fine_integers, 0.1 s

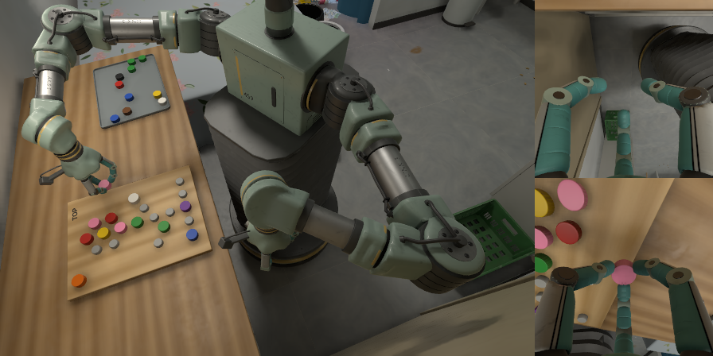R 527 -247 860, -1 0 -100, -61 -79 1, 26, tips 0 -21 146, 18 10 146, -18 10 146. L 366 259 913, 0 0 -100, 2 -100 0, 48, tips 0 32 146, 28 -16 147, -27 -16 147. Base. Camera 521 420 1574, -37 -37 -85, -66 75 -4
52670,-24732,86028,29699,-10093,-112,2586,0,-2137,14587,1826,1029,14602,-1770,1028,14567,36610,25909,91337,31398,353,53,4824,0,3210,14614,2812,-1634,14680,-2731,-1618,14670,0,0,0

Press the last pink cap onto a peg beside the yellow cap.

58026,-19577,86035,30000,-9192,2,1097,0,-1195,14189,523,330,14005,-582,343,14006,36591,25896,91338,31401,354,54,4815,0,3272,14629,2813,-1602,14629,-2792,-1650,14619,-7,0,-2
